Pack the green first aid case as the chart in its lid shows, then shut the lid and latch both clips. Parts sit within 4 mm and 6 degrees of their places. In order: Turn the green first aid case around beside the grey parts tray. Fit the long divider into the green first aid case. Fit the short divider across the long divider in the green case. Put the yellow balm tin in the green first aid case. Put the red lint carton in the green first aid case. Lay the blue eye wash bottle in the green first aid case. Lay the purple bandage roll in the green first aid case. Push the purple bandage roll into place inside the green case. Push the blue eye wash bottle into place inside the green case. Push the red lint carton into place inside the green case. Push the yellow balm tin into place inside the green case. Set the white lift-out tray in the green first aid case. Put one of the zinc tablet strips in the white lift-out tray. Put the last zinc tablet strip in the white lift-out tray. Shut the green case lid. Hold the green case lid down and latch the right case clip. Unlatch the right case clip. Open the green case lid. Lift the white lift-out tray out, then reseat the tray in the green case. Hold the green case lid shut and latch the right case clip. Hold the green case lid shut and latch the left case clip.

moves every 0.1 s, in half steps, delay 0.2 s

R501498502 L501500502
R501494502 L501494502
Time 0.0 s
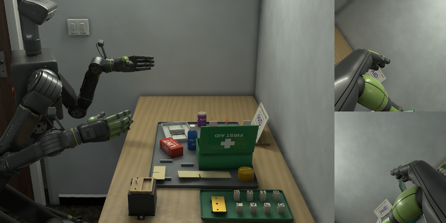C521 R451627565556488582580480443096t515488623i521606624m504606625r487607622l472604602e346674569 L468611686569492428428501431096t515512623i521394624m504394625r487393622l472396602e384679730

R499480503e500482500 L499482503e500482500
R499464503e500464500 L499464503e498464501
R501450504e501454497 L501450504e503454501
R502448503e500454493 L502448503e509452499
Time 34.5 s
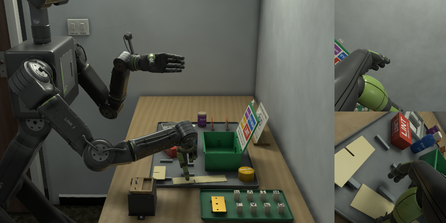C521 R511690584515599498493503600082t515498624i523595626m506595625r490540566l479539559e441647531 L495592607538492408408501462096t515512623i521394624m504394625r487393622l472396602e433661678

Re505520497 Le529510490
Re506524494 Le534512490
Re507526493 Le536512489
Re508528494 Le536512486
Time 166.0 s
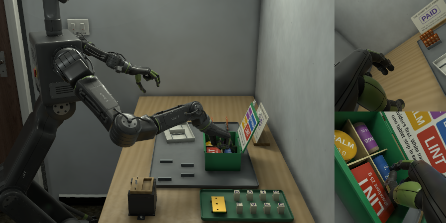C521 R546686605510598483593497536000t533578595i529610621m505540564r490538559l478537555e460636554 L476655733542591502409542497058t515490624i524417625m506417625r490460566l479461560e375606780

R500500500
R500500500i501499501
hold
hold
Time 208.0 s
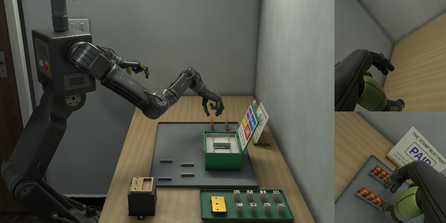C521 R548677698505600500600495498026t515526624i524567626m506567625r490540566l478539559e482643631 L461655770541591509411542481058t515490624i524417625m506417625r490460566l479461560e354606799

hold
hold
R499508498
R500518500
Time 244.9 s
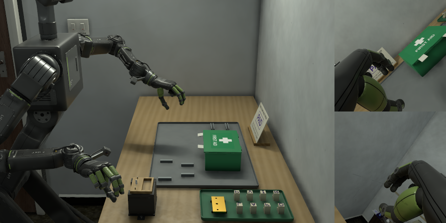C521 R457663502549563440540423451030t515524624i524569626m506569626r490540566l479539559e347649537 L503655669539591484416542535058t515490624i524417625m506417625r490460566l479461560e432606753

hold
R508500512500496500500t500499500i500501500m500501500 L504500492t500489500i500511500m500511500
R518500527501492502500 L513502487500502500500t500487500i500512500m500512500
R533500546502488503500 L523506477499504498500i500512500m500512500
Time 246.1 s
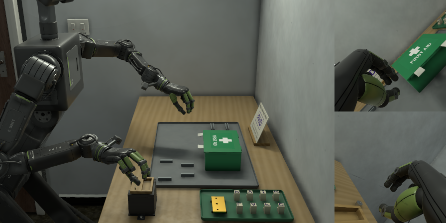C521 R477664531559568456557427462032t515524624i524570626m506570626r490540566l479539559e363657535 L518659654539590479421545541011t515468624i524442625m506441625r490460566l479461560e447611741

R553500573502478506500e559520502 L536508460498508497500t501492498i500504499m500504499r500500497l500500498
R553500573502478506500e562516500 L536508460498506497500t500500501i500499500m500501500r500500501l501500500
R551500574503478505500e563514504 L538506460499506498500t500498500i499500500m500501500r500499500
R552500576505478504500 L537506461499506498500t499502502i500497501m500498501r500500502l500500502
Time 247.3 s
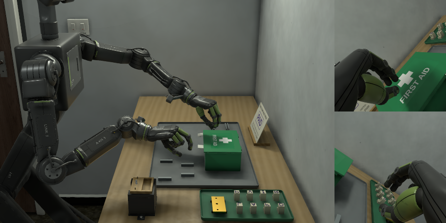C521 R513665582564577490576436493032t515524624i524570626m506570626r490540566l479539559e404665545 L544665628539587471430549552005t515464625i523443625m506443625r490460566l478461560e465615713

R554498575503478505500 L517502482499504498500
R550498572503478505500 L508500490
R546498566502480503500e560480518
R535498549503486501500e547482512
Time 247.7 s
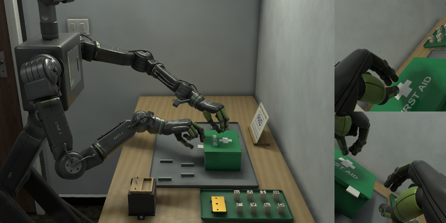C521 R524665599561579501579439504032t515524624i524570626m506570626r490540566l479539559e419663551 L549667622539587469432550554005t515464625i523443625m506443625r490460566l478461560e467615706

R522498533503490501500e531488511
R508498516501494502500
hold
hold
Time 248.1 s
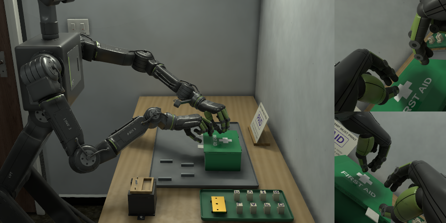C521 R531666609559580508579440512032t515524624i524570626m506570626r490540566l479539559e426660553 L549667622539587469432550554005t515464625i523443625m506443625r490460566l478461560e467615707

hold
hold
L499498503
hold
R497496499 L499496503
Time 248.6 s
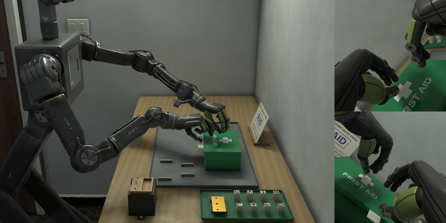C521 R531665609559580508579440512032t515524624i524570626m506570626r490540566l479539559e426660553 L549667623539587469432550554005t515464625i523443625m506443625r490460566l478461560e467615707

hold
hold
hold
R497502499 L496504498
R497508499 L495512496
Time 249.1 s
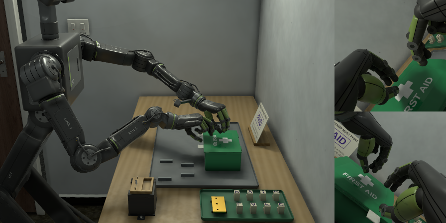C521 R531665609559580508579440512032t515524624i524570626m506570626r490540566l479539559e426660553 L550667623539587469432550554005t515464625i523443625m506443625r490460566l478461560e467615707

R496514501501502497500 L495520496
R496514501 L493522497503502501500
R496512501 L493518497
R497506499 L495512496
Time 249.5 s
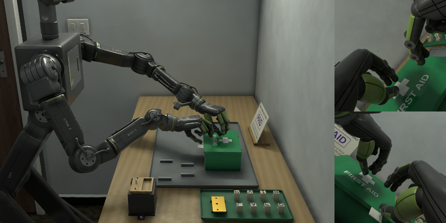C521 R531668609560580508579440511032t515524624i524570626m506570626r490540566l479539559e424662554 L549671622539587469433549555005t515464625i523443625m506443625r490460566l478461560e467618705

L496510498
L497506499
Lt500502500
hold
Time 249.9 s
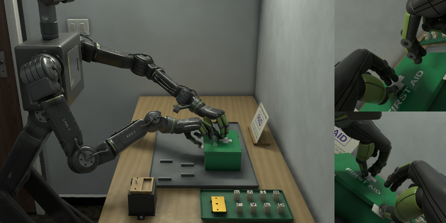C521 R530669609560580508579439511032t515524624i524570626m506570626r490540566l479539559e423662554 L548673622539587469433549555003t515462624i523443625m506443625r490460566l478461560e466619705

hold
L500506500t501504500
L500512500t501505501
L498516501
L497520499t500507502
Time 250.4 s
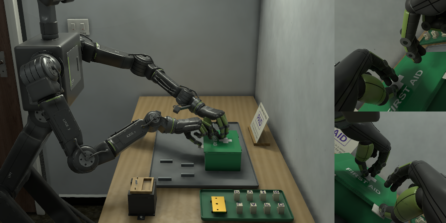C521 R530669609560580508579439511032t515524624i524570626m506570626r490540566l479539559e423662554 L549673622539587469433549555002t515460623i523443625m506443625r490460566l478461560e466620704

L497522499t500509503
Lt500511503
Lt499513504
Lt499515505
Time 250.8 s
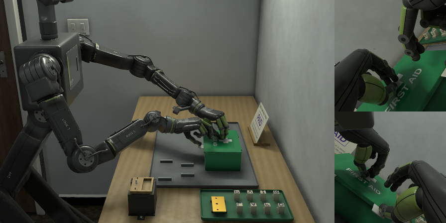C521 R530669609560580508579439511032t515524624i524570626m506570626r490540566l479539559e423662554 L548674622539587469433550555000t516457622i523443625m506443625r490460566l478461560e466621704

Lt499517505
L499520498t499518505
L497528499t499519505
L496532501t499520505
L494534502t499522505
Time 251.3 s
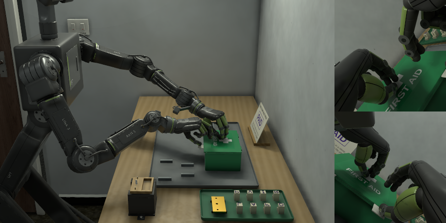C521 R530669609560580508579439511032t515524624i524570626m506570626r490540566l479539559e423662554 L548674622539586469433550555000t515457622i523443625m506443625r490460566l478461560e466621704

L496534501t499525505
L498534501t500528505
L498536501t500530505
Lt500532506
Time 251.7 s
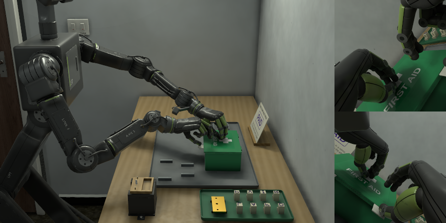C521 R530669609560579508579439511032t515524624i524570626m506570626r490540566l479539559e423662554 L548674622540586468434551555000t515454622i523443625m506443625r490460566l478461560e465622704

Lt500534506
Lt500536506
Lt501538505
R502504499 Lt501539505
R502508499 L497538499t501541505
R500512500499500498500 L496540501t501541504
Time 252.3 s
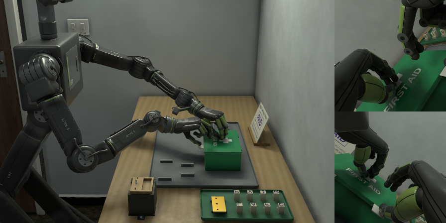C521 R530669609560579508579439511032t515524624i524570626m506570626r490540566l479539559e423662554 L548674622540586468434551555000t515456622i523443625m506443625r490460566l478461560e465623704

R499514498 Lt501542504
R499514498501500497500
R499512498501500494500 Lt502542504
R500512500502500492500
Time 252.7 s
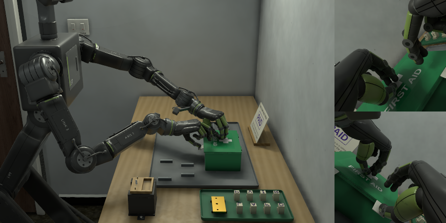C521 R530672609561579508578438511032t515524624i524570626m506570626r490540566l479539559e421663555 L548674622540586468434551555000t515458622i523443625m506443625r490460566l478461560e465623704

R502514499502500492500
R502512499502500492500 Lt503541505
R503512498500500493500
R504510499500500493500
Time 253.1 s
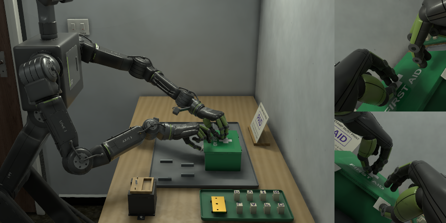C521 R530674609566575509574433511032t515524624i524570626m506570626r490540566l479539559e418665557 L549674622540586468434551555000t515458621i523443625m506443625r490460566l478461560e465623704

R506508498501500494500
Lt503541504
R503504498
L494542502
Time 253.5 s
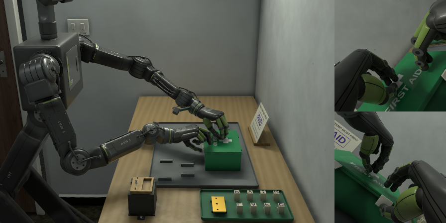C521 R530675609569572509571431510032t515524624i524570626m506570626r490540566l479539559e416666559 L548674622540586468434551555000t516458622i523443625m506443625r490460566l478461560e465623704

hold
hold
R504502499
R509500499501500497500
R512500500t499499501
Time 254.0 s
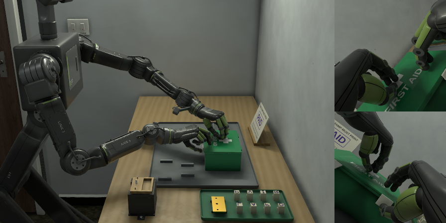C521 R530676609569572509571431510032t515524624i524570626m506570626r490540566l479539559e416666559 L549674622540586468434551554000t516458621i523443625m506443625r490460566l478461560e465623704

R512502497500502500500 Lt503541504
R512502497
R512502497
R512504497t499503500
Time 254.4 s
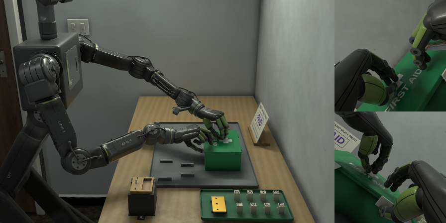C521 R532675609569572509571430510035t515521625i524570626m506570626r490540566l479539559e417666560 L549674622540586468434551554000t516458621i523443625m506443625r490460566l478461560e465623704

Rt500504499 L493542500t503540505
R503502498500500500500t500506499
R503504498 Lt504539506
Rt499506499 Lt504539506
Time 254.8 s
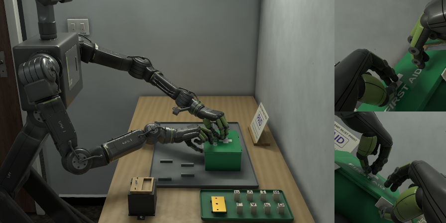C521 R532675609569572509571431510035t515520625i524570626m506570626r490540566l479539559e417666560 L549674622540586468434551554000t516457620i523443625m506443625r490460566l478461560e465623703

Rt499506499 Lt504538506
Rt500506499 Lt503539505
Rt500506499
Rt500507499
R503502498499500498500 L493540500t503539506
R499502498 Lt503537506
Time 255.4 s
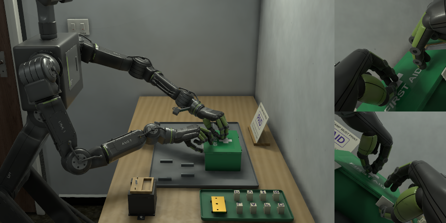C521 R531676609569572509571431510034t515522624i524570626m506570626r490540566l479539559e417666560 L549674622540586468434551554000t517457620i523443625m506443625r490460566l478461560e465623704

R496500498 L494538499
R493498497 L494534499t502537506
R489496498 L496528498
R486494500t500501500 L497518499t501536506
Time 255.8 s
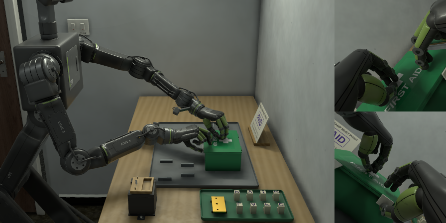C521 R530676609569572509571430510029t515527624i524570626m506570626r490540566l479539559e415667560 L549674622540586468433551554000t517457621i523443625m506443625r490460566l478461560e465622704

R481490500500498500500t500496501 L496508505
R482486498 L494498516t500534505
R487478492 L490488533t499530504
R494472487t500498500 L485484543502498499500t497535500i500490500m500491500
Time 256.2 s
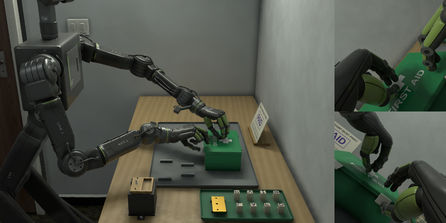C521 R527674608569572509571430511030t515525624i524570626m506570626r490540566l479539559e413667558 L549672622539587469433550555009t519467624i523443625m506443625r490460566l478461560e466620705

R498468482 L479492540501490497500t496533497i500487500m500487500
R500468481499500503500 L473500528501484497500t496525496i500488500m500488500
R505472482499496503500 L467506519499480496500t496516497
R514478486498492504500t501505500i500494500m500494500 L464510514498478494500t498509498
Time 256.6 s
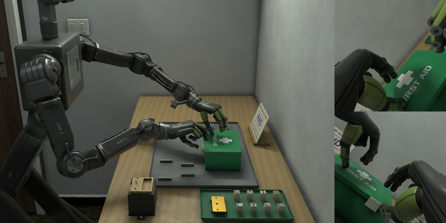C521 R526668604569572509571431511032t514524624i524570626m506570626r490540566l479539559e414665553 L546669630542586471431551551046t517492625i523432625m506432625r490460566l478461560e462621714

R529486493497484509500 L462514515498476494500t500504500
R540494500497476514500t500505500i500494500m500494500 L461514514498476494500t502502500
R546498501495472515500t500504500i500495500m500495500 L463514513498476494500t503502501e469544504
R546498501495472515500t500504500 L463514513497476495500t501501501
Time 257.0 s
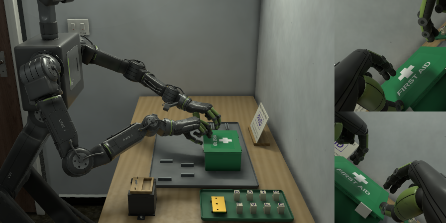C521 R532666603563577515574436521022t515528624i524565626m506565626r490540566l479539559e424657543 L539669633550584478426555538043t514488624i523430625m506430625r490460566l478461560e455632717

R544496502495472515500t501506499i499496499m500496499r500500499 L464512511497478495500t501502501
R543498503495474515500t502518494i498490497m499491496r500500497l500500498 L471510510499482496500t500503500
R539498508497478514500t500501500i500500499m500500499r499500500l500499500 L480508506501490497500t500504500
R532500520499484510500t499500501i501498501m500498501r500500501l500500501
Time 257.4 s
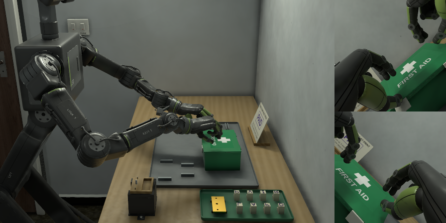C521 R542666604550584523574445539008t516536623i523559625m506559624r490540565l479539559e440640535 L533670635556581484423559525034t516479624i523430625m506430625r490460566l478461560e450639717

R524504532499492506500t499491503i501504502m500503502l500500501 Lt499506501
R515506545t500507498i499496499m500495499r500501499l500500499 Lt499506501
R511508550t500501500i500499500m500499500r500501500l501500500
R511508550t501514495i499492497m500493497r500500499l501500499 L497502502t499506501
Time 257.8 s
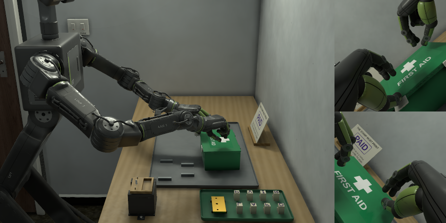C521 R548668610544586525574450545008t515535624i523558625m506558625r490540566l478539559e449632540 L532670635557581485423559524032t516477624i523430625m506430625r490460566l478461560e449640716

R510508541t503521491i498488496m499490495r500500497l501500497
R508504531t500503499i500498499m500498499r500499500l500501500 L497502502t498506501
R501500516t500499501m500501501r500500497l500500497 Lt498505501
R499498506t499491504i501504502m501506503r500500502l500500502
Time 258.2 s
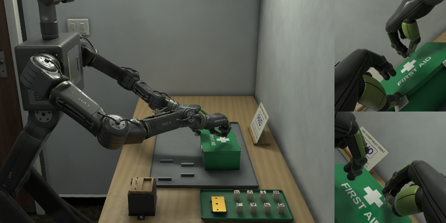C521 R550670619544586525574450545000t516545621i523553624m505552622r490540563l479539557e452634548 L532670635557581485423559524032t516477624i523430625m506430625r490460566l478461560e449640716

hold
Ri500502501l500500502
R497496499r500500502l500500501
R496490493 L497496502
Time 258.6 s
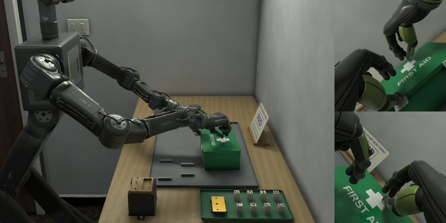C521 R550670620544586525574450545005t515537625i524557626m506557625r490540565l479539559e452634549 L532670635557581485423559524032t515477624i523430625m506430625r490460566l478461560e449640716

R491484487 L497488502
R487480480496496498500 L496478501t498505500
R478480474491492494500t500493500i500507500m500506500e495478460 L496474501t499500500
R464484467481486489500t500490500i500510500m500509500 L496478501t501497500
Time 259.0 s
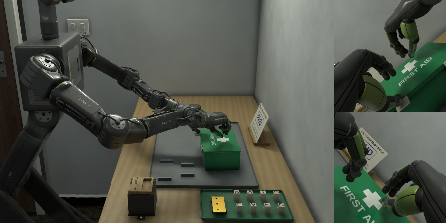C521 R549667617544586524573450546006t515537625i523557625m506557625r490540566l479539559e451633545 L531669635557581485423559524036t514481625i523430625m506430625r490460566l478461560e450639717

R450490464472478483500 L497486499t501496500
R446492461468472480500 L502492496t501497499
R445496460466472482500m500502500 L507498493498504501500t501491499i500507500m500507500
R443496461465472480500 L516500487499510503500t500487500i500512500m500512500
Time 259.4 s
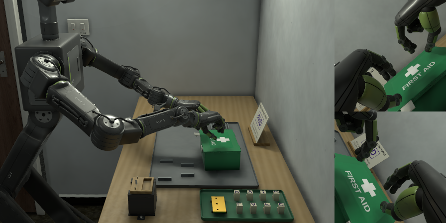C521 R540665609552584516559452565024t515527625i523566625m506566625r490540566l479539559e447627532 L531666635557581485423559524033t515478625i523430625m506430625r490460566l478461560e451638717

R445498467465472480500t500494500i500505500m500506500 L523502485501514504500i500512500m500512500
R451504484465472480500t500487500i500512500m500513500 L527502480502518506500t500496500i500506500m500505500
R458514501463472481500i500512500 L529504479502518506500t500498500e529466486
R462522515466472482500 L527502480502518506500t501490497i499505498m500505498r500500499l501500499e528468484
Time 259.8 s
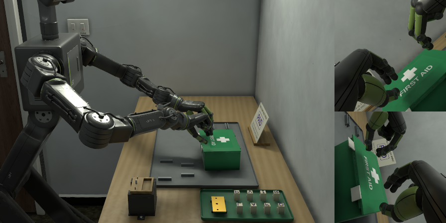C521 R530665601563578506536464586035t515522625i523571625m507572625r490540566l479539559e442620521 L536667631552583480424556532010t515466625i524442626m506441625r490460566l478461560e454635716

R463524520465472480500m500502500 L528502481502518506500t500498500i500501500m500501500r500499500l501500500e526470481
R461526524465472480500 L527504480501518504500t501490497i499506498m500506498r500500499l500500499e526470478
R465524523466474482500 L526500481501516504500t500502501i500499501m500499501r500500501l500500501
R469522518470478484500 L521502484501514504500t500502501
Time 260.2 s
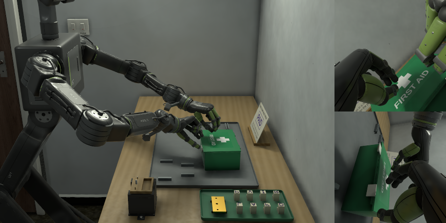C521 R522670605573568501513484598050t515514625i523579625m507579625r490540566l479539559e442619521 L543668626546585475426552543002t515461624i523444625m506444625r490460566l479461559e460628712

R476514514478484488500 L516498487502510503500i501497501
R487506509488490493500 L508498494501506502500
Ll500500499
R497498502 Lt500501500
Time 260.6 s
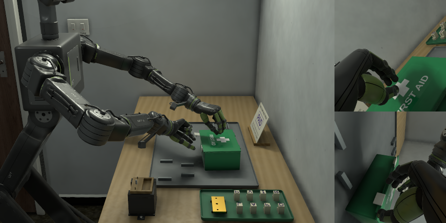C521 R518673607580561500500500600051t515514625i523580625m507579625r490540566l479539559e443619522 L547668623541587472429550549005t515463624i524443625m506443625r490460566l479461560e464623708

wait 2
Rt500497500i499504501m499494498
Rt501489501i497513501m498481487
Rt500480500i494521500m499469469
Rt500478498i494521498m501471457
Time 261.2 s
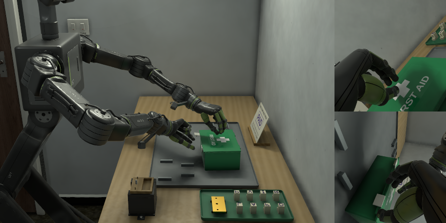C521 R518673608580561500499500600051t515513625i523582626m506576624r490540566l479539559e443618522 L547668623541587472429550549006t515464624i524443625m506443625r490460566l478461559e464623709

R498498501t500484497i494513497m502484463
Rm501495479
Rm500499492
hold
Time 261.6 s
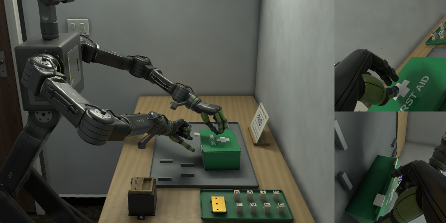C521 R518673607580561500499500600069t515490623i516605624m506544579r490540566l479539559e443618522 L547668623541587472429550549006t515464624i524443625m506443625r490460566l478461559e464623709

Rm500500499
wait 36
R501500502t500511502i500495502 L497500499
R503502501t500518502i500489502 L497502499
R504502502i500489501 L497502499
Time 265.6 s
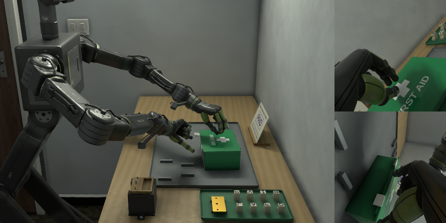C521 R518674608580561500499500600070t515489623i515605624m506544574r490540566l479539559e443619522 L547669623541587472429550549006t515464624i524443625m506443625r490460566l478461559e464623708

R504502502t500510500i500488500 L497502499
R506502501t500503500i500492500 L496504498501500497500
R506504501t500502500i500495500 L497506499
R507504503t500504500 L496506501
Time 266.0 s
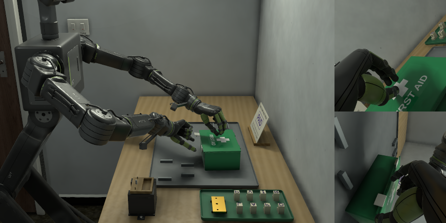C521 R519675608580561500499500600046t515506625i515589625m506544574r490540566l479539559e443619523 L546670623542586472429550549006t515464624i524443625m506443625r490460566l478461559e463624708

R506504501t501513499i501490500m500500498r500500498l500500499 L497506502
R506504501t500505500i500494500m500500499r500500499l501500500 L498506501
R507502503t500497500i500501500m500500501l500500501 L498508501
R507504503502498499500m500500501r500500501l500500501 L498508501
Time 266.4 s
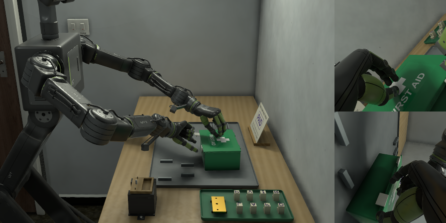C521 R521676608580561500499500600033t516514624i515581626m506544573r490540565l479539559e444619524 L546672623542586472429551549006t515464624i524443625m506443625r490460566l478461559e463626707

R506504501t500503500i500496500 L498506501
R506504501t500504500i500496500 L498508501
R506504501i500495500 L498510501
R507504500t500504500i500495500 L498512501
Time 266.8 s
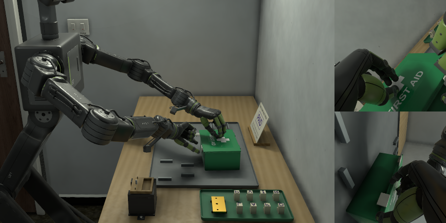C521 R523677608580560502498500600035t515512625i515581626m506544574r490540566l479539560e445620525 L546673623542586472429551549003t515462624i524443625m506443625r490460566l478461559e462627707

R508506502 L498514501t500504501
R510506501 L498516501t500506502
R509506499t500503499i500495499 L500518500t499509503
R509506499t500512498i501488498m500500498r500500498l500500498 L500518500t499511503
